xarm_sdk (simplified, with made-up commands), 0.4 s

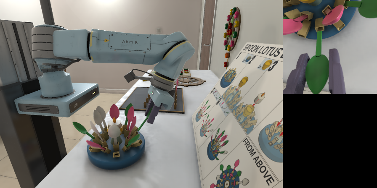R 586 -252 101, -37 -13 -92, -35 94 1, 30. Camera 663 -674 315, -21 92 -33, 98 21 -4
arm.set_servo_cartesian([586.2, -251.8, 101.3, 179.4, -23.1, -159.1])
arm.set_gripper_position(358)

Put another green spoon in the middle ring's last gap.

arm.set_servo_cartesian([584.0, -252.7, 96.0, 179.4, -23.1, -158.6])
arm.set_gripper_position(355)
